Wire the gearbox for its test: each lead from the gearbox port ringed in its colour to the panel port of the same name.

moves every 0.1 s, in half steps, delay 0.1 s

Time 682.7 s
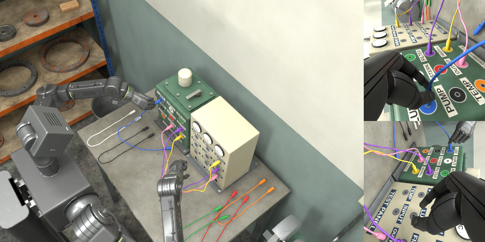C555 R501814411560574529457500590008t513524605i513554605m506536562r491533556l482533550e487806309 L463816499562563546440500580000t513469604i514452605m506463557r492465551l482466545e351798495

L508498503501500498500
L509496505504500495500
L509498507505500494500
L511500511507500491500t499493498i500506498
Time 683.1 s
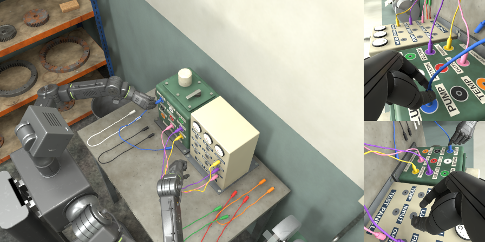C555 R501814411560574529457500590008t513524605i513554605m506536562r491533556l482533550e487806309 L465815499563562547441500580000t514469604i514452605m506463557r492465551l482466545e352799495

L513502513507500491500i500507498
L516502515507500491500t498492498i501508498m500500499r500500499
L515502514t498491497i501509497m500500498r500500498l500500499
hold
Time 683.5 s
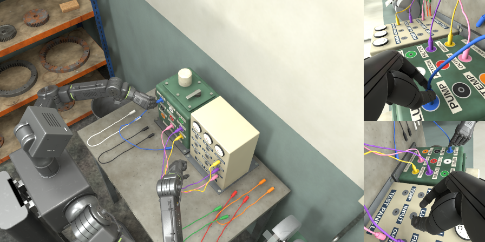C555 R501814411561574529457500590008t513524605i513554605m506536562r491533556l482533550e487807310 L466815500566557548441500581000t514469604i514453606m506463556r492465550l482466545e352800495

Lt499491497i501509497
Lm500500499r499499499l500499499
hold
hold
L507502508
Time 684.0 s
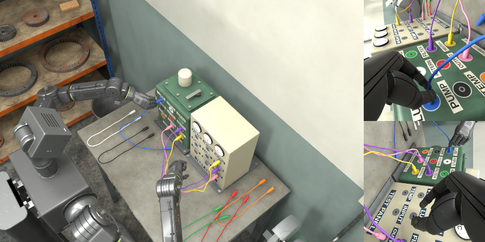C555 R500814411561574529457500590008t513524605i513554605m506536562r491533556l482533550e487807310 L466815500567556549441500581000t515469604i514453605m506463554r491464548l482465544e352800495

L500500503
L497500498
L493500492
hold
L495498494
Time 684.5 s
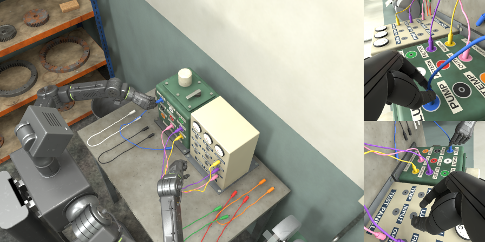C555 R501814411560574529457500590008t513524605i513554605m506536562r491533556l482533550e487807310 L466815500567556549441500581000t514469604i513453606m506463554r491464548l482465544e351800495

Lt501491498i501507498m500500499
Lt501494499i501505499m499500500r500501500l500501500
Li501505498m500500502r500501501l501501501
Lr500501502
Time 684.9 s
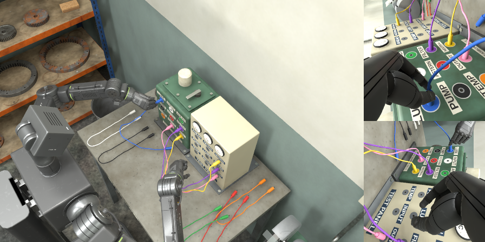C555 R501814411560574529457500590008t513524605i513554605m506536562r491533556l482533550e487806309 L465816500567556549441500581000t513469605i513453606m506463554r491464548l482465544e350799495

Lt501494498i501504498
L497498498t500499499i500499499m500500502r500501503l500500502
Lt500505499i499494500m500501506r500501504l500501503
Lt500506499i499493500r500500503
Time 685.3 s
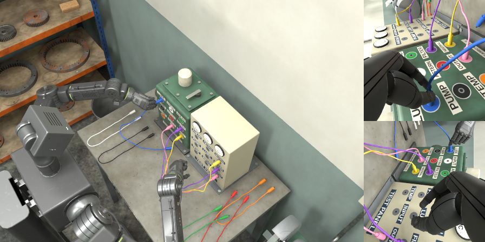C555 R501814411560574529457500590008t513524605i513554605m506536562r491533556l482533550e487806309 L465816500567556549441500581000t512470605i514452605m506463557r491466551l482466546e350799495

Lt500506500r500499503
Lr500500502l500500501
Ll500500501
Ll500500501
Ll500500501
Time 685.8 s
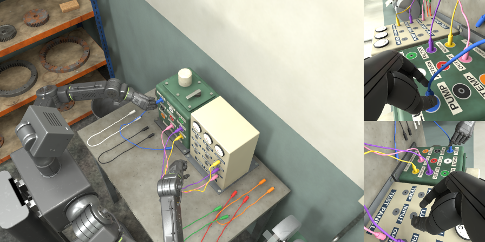C555 R501814411560574529457500590008t513524605i513554605m506536562r491533556l482533550e487806309 L465815500567556549441500581009t512476605i513446605m506464562r491466555l482467549e350799495

hold
Ll501500501
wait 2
R485510516501502498500 L483486486
R467522535502504497500 L466474476500498500500
R446538562502506494500 L443462466499492502500
R430548580502508491500 L427460466496484502500
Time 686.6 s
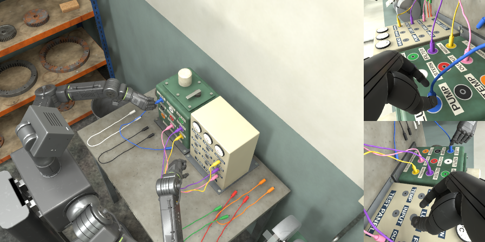C555 R500816414561574529458500591008t513524605i513554605m506536562r491533556l482533550e487809312 L463814498566556549440500580009t512476605i513446605m506464562r491466555l482467550e348798495

R417554593503510490500 L425470479495474504500
R414558598505510491500 L432486493492464504500
R413558599505510491500 L442498506491460505500
R414560600505510491500 L447504512489458507500
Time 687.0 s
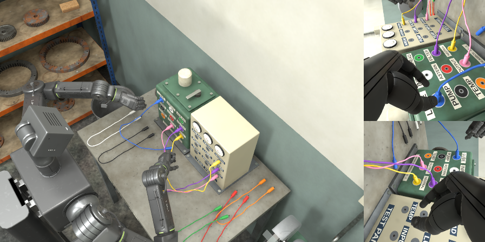C555 R488824428566570526463501593008t513524605i513554605m506536562r491533556l482533550e482823329 L451809495559558556431501572009t512476605i513446605m506464562r491466555l482467550e338791494

R414562600503510490500 L451504515489456507500
R413562599506510489500 L449504516491456505500
R413562599506510489500 L449504516491456505500
R414562598506510489500 L451504515491456505500
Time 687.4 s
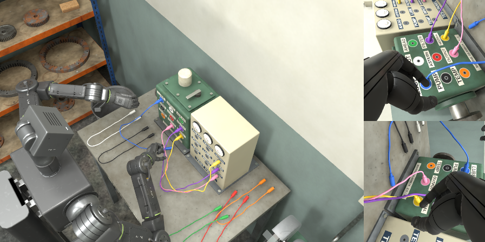C555 R475834445571566523468501595008t513524605i513554605m506536562r491533556l482533550e471833347 L442810498542564565415501553009t512477605i513446605m506464562r491466555l482467550e332788493

R417566597503508490500 L452504513491458505500
R423572589505508491500 L459506511494462505500
R446584569 L471504508496474505500
R473592545502502497500
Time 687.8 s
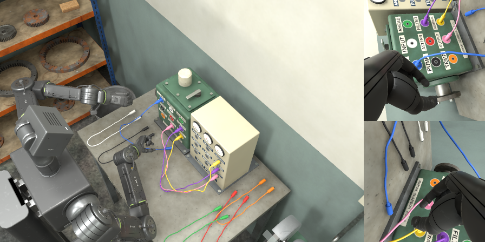C555 R462845461576562520474500597008t513524605i513554605m506536562r491533556l482533550e457837362 L434811501524568569405501532009t512477605i513446605m506464562r491466555l482467550e329785492

R507588523501500498500
R534574511
R555548510500500500500
R567524512
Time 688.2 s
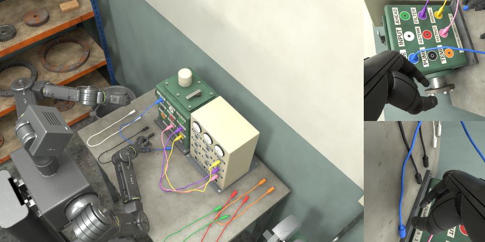C555 R460859467578560520476500597008t513524605i513554605m506536562r491533556l482533550e452838365 L432812502519569570403500526009t512476605i513446605m506464562r491466555l482467550e329785492

R570508511 L500498497
R564502509
R545498504
R524498501
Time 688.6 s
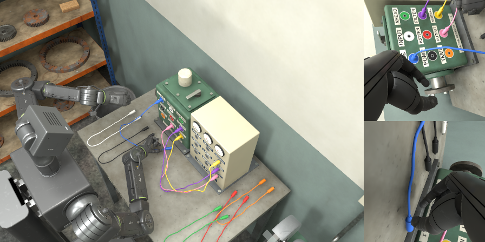C555 R471862470578560519476500597008t513524605i513554605m506536562r491533556l482533550e456836365 L432812502519569570403500526009t512477605i513446605m506464562r491466555l482467550e329785492

R508498499
hold
hold
hold
hold
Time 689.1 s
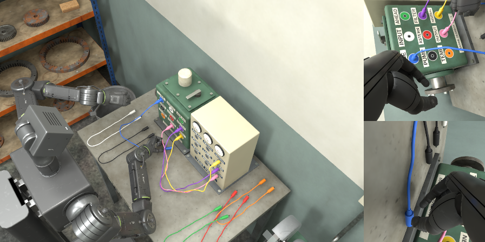C555 R474862470578560520476500597008t513524605i513554605m506536562r491533556l482533550e458836366 L432812502519569570403500526009t512476605i513446605m506464562r491466555l482467550e329785492

R501498496 L501498496
hold
R501500496 L501498496
R501500496 L501498496
hold
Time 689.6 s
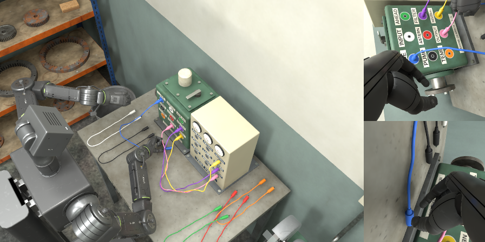C555 R474862470578560520476500597008t513524605i513554605m506536562r491533556l482533550e458836365 L432812501519569570403500526009t512476605i513446605m506464562r491466555l482467550e329785492

hold
hold
R502512497
R505524496
R505524496
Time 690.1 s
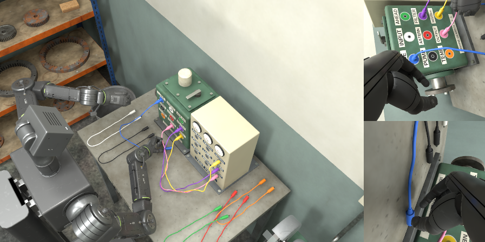C555 R474862470578560519476500597008t513524605i513554605m506536562r491533556l482533550e458836365 L432812501519569570403500526009t512477605i513446605m506464562r491466555l482467550e330786492

R502516497
hold
R500502497
hold
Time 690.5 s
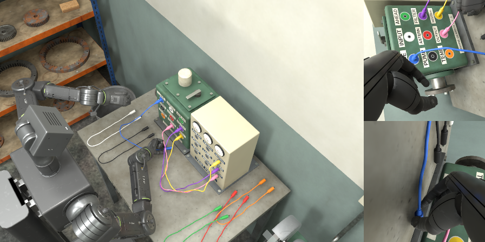C555 R475866470578560519476500597008t513524605i513554605m506536562r491533556l482533550e457836365 L432812501519569570403500526009t512477605i513446605m506464562r491466555l482467550e330786492

Rt500503500i500497500
Rt500505500i501495500
Rt500505500i501495500
Rt500505500i501495500
Rt500505500i500495500
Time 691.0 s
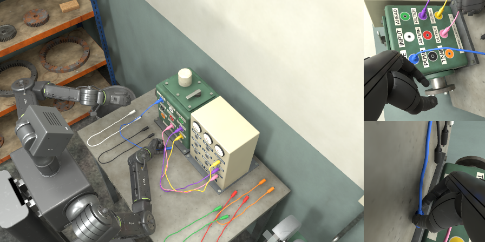C555 R475866470578560520476500597002t513528605i513550605m506536562r491533556l482533550e457836365 L432812501519569570403500526009t512477605i513446605m506464562r491466555l482467550e330786492

Rt500505500i500495500
Rt500503499i500496499
Rt501509497i502491497m500500498r500501498l500500499
Rt501512496i502489496m500500497r500500497l500500498
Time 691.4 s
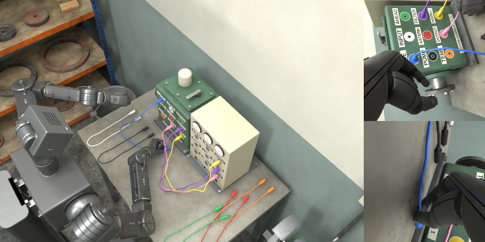C555 R475866470578560520476500597000t513531605i513548606m506536562r491533556l482533550e457836365 L432812501519569570403500526009t512476605i513446605m506464562r491466555l482467550e330786492

hold
R500496497t501511497m500500497r500500498l501500498
R491486495m500500497r500500498l501501498
R481476492r500500498
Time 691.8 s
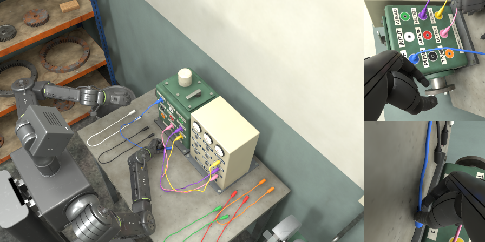C555 R475866470578560519476500597000t513532605i514547606m506536559r492533553l482533548e457836365 L432812501519569570403500526009t512477605i513446605m506464562r491466555l482467550e330786492

R459474484m500500497r500500498l500500498e494502495
R442482477
R430488473m500500498r500500498l500500498
R424488474
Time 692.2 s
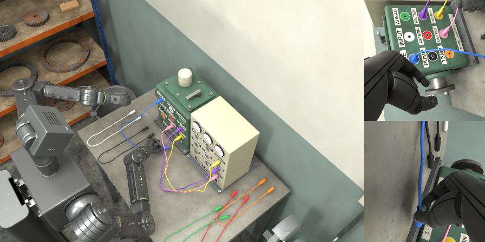C555 R470862468578560520475500597000t513532605i514547606m506536556r492533551l482533545e456837364 L432812501519569570403500526009t512476605i513446605m506464562r491466555l482467550e329785492

R426476475m500501498r500501498l500501499
R432460477
R448448482
R464446487
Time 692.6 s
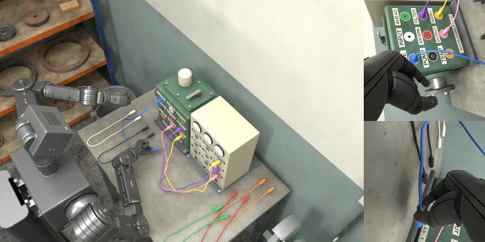C555 R458859464577560520476500597000t513532605i514547606m506537554r492534549l482534544e451839362 L432812501519569570403500526009t512476605i513446605m506464562r491466555l482467550e330785492

R481460492
hold
hold
hold
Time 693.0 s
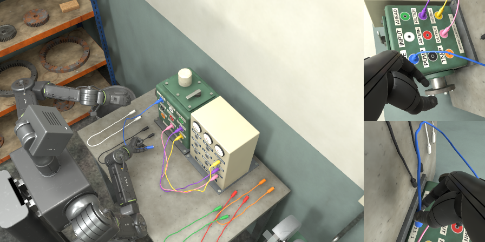C555 R453853463577560520475500597000t513532605i514547606m506537553r492534548l482534544e449839363 L432812501519569570403500526009t512476605i513446605m506464562r491466555l482467550e330786492

hold
R501472496500496500500
R503446492500490500500
R519412482499482502500
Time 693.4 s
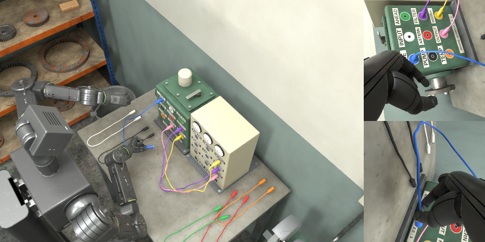C555 R453851463577560520475500597000t513532605i514547606m506537553r492534548l482534544e449839363 L432812501519569570403500526009t512476605i513446605m506464562r491466555l482467550e330786492

R535394469499476502500
R561396448499474502500e591472467
R581410432499472502500
R598430417499472502500
